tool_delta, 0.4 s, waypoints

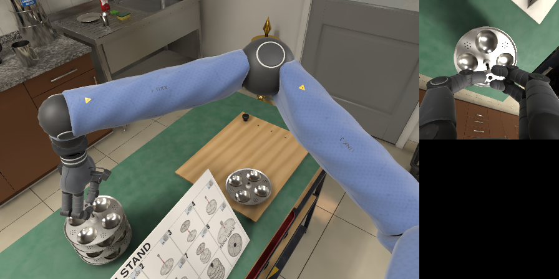R -377 689 479, -12 99 -10, -17 -12 -98, 6, tips 0 -16 159, 15 13 160, -15 12 160. Base. Camera 894, -3 68 74, 100 4 0

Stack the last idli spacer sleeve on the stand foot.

R503498521500500500494t500508496i500490493m500494497 B500500500
